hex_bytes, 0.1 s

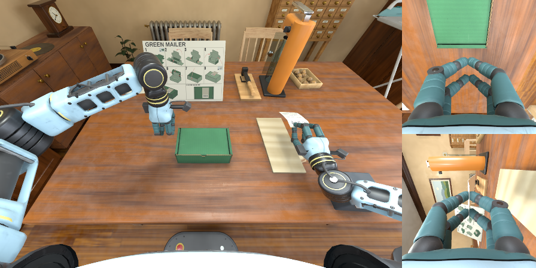R 361 404 350, 5 9 99, 0 100 -9, 0, tips 19 -5 131, 19 5 130, -19 5 130, -19 -6 130. L -121 403 332, 0 100 0, -1 0 -100, 0, tips 19 4 130, 19 -9 130, -19 -6 130, -19 7 130. Base. Head 0 52. Camera 558, 0 79 62, 100 0 0

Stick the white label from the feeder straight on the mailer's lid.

6D780A81E7D87F67FEFFE8008008008008008008008008008008008008447D2803800800800FFF800800800800800800800800800800800800800800800800800
